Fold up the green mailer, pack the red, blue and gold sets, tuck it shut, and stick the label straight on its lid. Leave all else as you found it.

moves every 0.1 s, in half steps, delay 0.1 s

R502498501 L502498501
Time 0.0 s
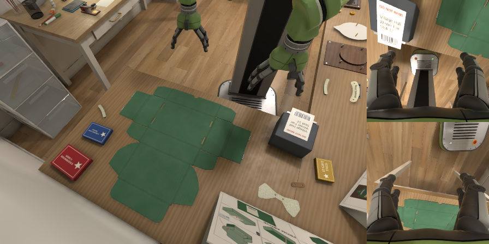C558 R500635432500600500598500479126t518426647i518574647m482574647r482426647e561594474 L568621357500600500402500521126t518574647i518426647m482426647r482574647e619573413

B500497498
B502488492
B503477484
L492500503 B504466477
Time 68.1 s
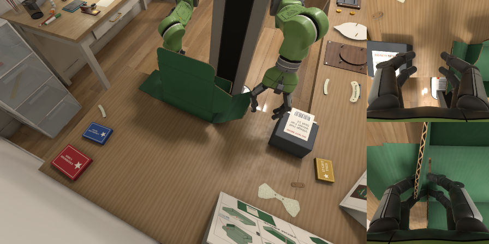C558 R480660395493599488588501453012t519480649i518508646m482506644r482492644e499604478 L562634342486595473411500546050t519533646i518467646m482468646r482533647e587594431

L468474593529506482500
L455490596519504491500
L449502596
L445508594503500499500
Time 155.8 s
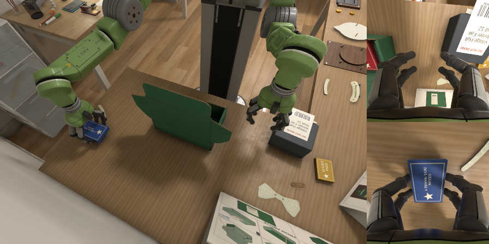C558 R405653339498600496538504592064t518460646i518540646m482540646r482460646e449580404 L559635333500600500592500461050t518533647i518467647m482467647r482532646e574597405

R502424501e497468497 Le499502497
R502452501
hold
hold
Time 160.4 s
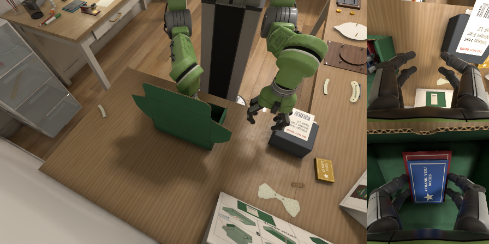C558 R498657348500600500591500458081t518452646i518549647m482549647r482451646e490605424 L560635333500600500592500461050t518533647i518467647m482467647r482532646e574597405

R499488502i500499500m500499500r500501500
R499474502
R501452503r500501500
R501434503m500499500
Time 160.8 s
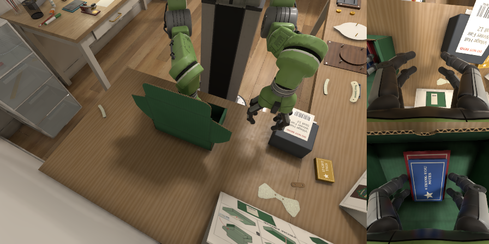C558 R498655348500600500591500458082t518451646i518550647m482550646r482450646e490604424 L560635333500600500592500461050t518533647i518467647m482467647r482532646e574597405

R499450502
R499480502
hold
hold
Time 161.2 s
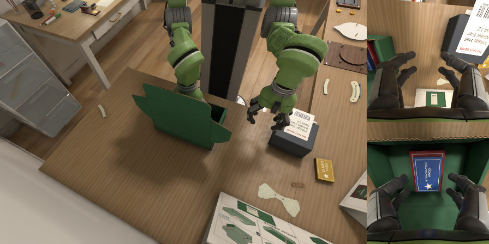C558 R498645348500600500591500458082t518451646i518549647m482549646r482450646e490602422 L560635333500600500592500461050t518533647i518467647m482467647r482532646e574597405

hold
hold
R498498504
R498496506
hold
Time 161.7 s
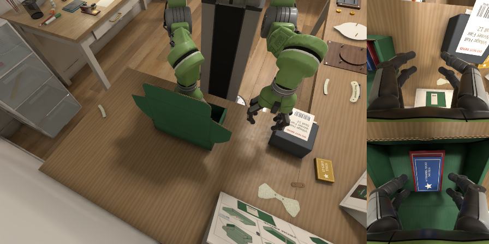C558 R498645348500600500591500458082t518451646i518549647m482549646r482450646e490602422 L560635333500600500592500461050t518533647i518467647m482467647r482532646e574597405

hold
hold
R499476502t500504500i500495500m500495500r500506500e501502498 L526498485500522500500t500505500i500495500m500495500r500505500e504484491
R493454506t500510500i500489500m500489500r500511500e500502494 L552498468500546500500t500510500i500489500m500489500r500511500e507476477
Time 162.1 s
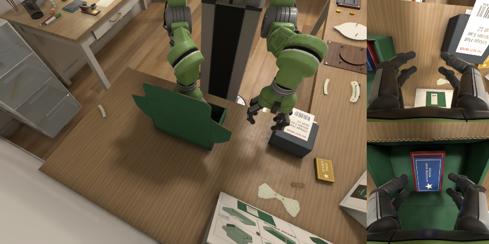C558 R497644348500600500591500458082t518451646i518549647m482549646r482450646e490602422 L560635333500600500591500459050t518533647i518467647m482467647r482532646e574597405

R468438526t500511500i500488500m500488500r500513500 L562498461500554500500t500515500i500484500m500484500r500516500
R438430545i500488500m500488500r500512500 L563496459498554499500t500517500i500482500m500482500r500518500
R422428556499496502500t500509500i500490500m500489500r500510500 L560494460498554499500t500515500i500485500m500485500r500516500
R415432562498490504500t500504500i500495500m500495500r500505500 L559494462498554499500i500490500r500510500
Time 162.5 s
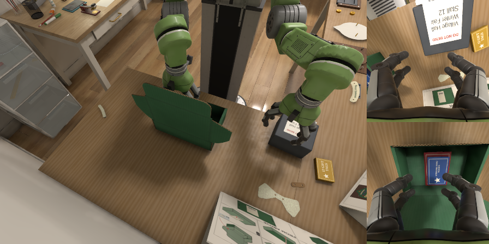C558 R489631354500600499591499458058t518462646i518536647m482536647r482464646e488598425 L574635323499600500568501426084t518550647i518450647m482450647r482550647e576592399

R407444561498478506500t500504500i500496500m500496500r500504500 L561496463498554499500
R402458559496466505500i500497500m500497500 L562498461498554499500
R402476552494454498500t500505500i500491499m500491499r500508499 L563498457498554499500
R408490544495446491500t500501500i500499500m500499500r500501500 L563498457498552499500
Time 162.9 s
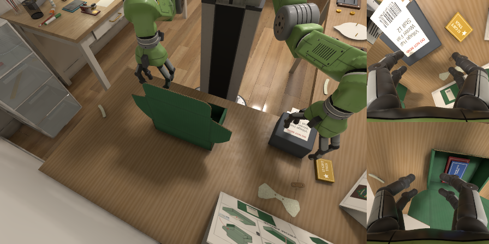C558 R468620367499600495597500477048t518467646i518531647m482531647r482469646e483589438 L587634315499600501532501405098t518557647i518443647m482444647r482556647e580588390

R421498528502444501500t500505500i500493499m500493499r500507499 L563502457498552499500
R434500512505444513500t500500501i500503500m500503500r500497500 L566512456498554499500
R449500498503442508500 L571526454496552498500
R460498487502442496500t500498500r500496501 L571538456496546498500
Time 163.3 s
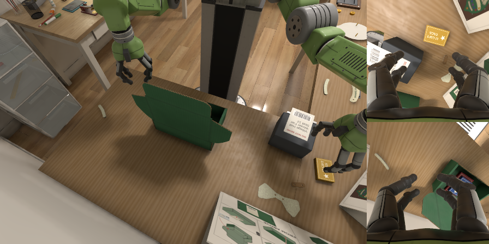C558 R454619371501600495599500514039t518471646i518526646m482526646r482473646e479585441 L599636306499600501497501400098t518557647i518443647m482444647r482556647e586584380

R469498476499444493500 L544526473498528499500
R474498468496444494500 L515506491
R479498463494444498500
R479498461494444500500
